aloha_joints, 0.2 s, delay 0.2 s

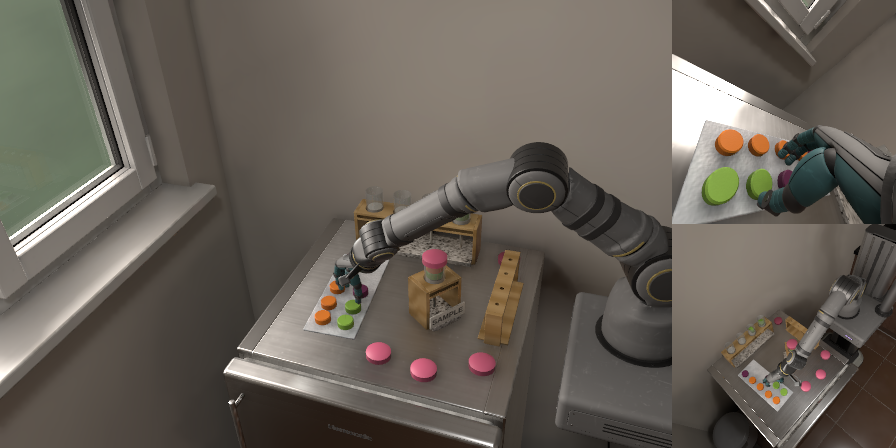R joints -17 44 -13 86 -36 29 74, 616 8 56, 0 -1 -100, 81 -58 0, 46, tips 12 10 105, 18 68 106, 3 69 106. Torso joints 574. Base. Camera 177 933 906, 37 -75 -55, -92 -39 -8
[-0.295, 0.769, -0.230, 1.493, -0.630, 0.502, 1.286, 0.57, 0.012, 0.010, 0.105, 0.018, 0.068, 0.106, 0.003, 0.069, 0.106, 0.574, 0.000, 0.000, 0.000]

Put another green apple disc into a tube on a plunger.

[-0.306, 0.830, -0.249, 1.489, -0.636, 0.456, 1.322, 0.58, 0.013, 0.010, 0.105, 0.018, 0.068, 0.106, 0.003, 0.069, 0.106, 0.574, 0.000, 0.000, 0.000]
